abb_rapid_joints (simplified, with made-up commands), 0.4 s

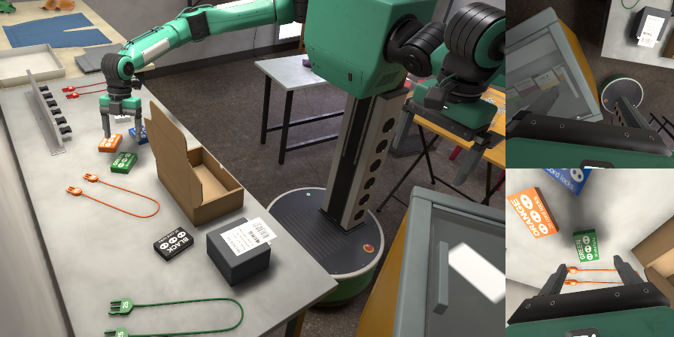R joints 76 30 -80 61 84 -72 -20, 781 -219 104, 16 20 -97, -76 65 1, 87. L joints 150 81 -130 103 103 -108 21, 460 537 389, 0 0 -100, 0 -100 0, 110. Torso joints 660. Base. Camera 1004 778 744, -46 -64 -62, -83 55 5
T_ROB_R: MoveAbsJ [75.7,30.0,-80.0,61.1,83.6,-72.5,-20.2], v10, fine, tool0;
T_ROB_R: g_MoveTo 87.0;
T_ROB_L: MoveAbsJ [150.4,80.9,-129.7,103.0,102.8,-107.7,20.9], v10, fine, tool0;
T_ROB_L: g_MoveTo 110.0;
Set_torso [660.5];
Set_base [0.0,0.0,0.0];

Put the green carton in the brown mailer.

T_ROB_R: MoveAbsJ [74.9,26.7,-80.0,56.3,82.9,-71.0,-21.4], v60, fine, tool0;
T_ROB_L: MoveAbsJ [150.5,80.9,-129.7,103.0,102.8,-107.8,21.0], v10, fine, tool0;
Set_base [-0.1,0.0,0.0];
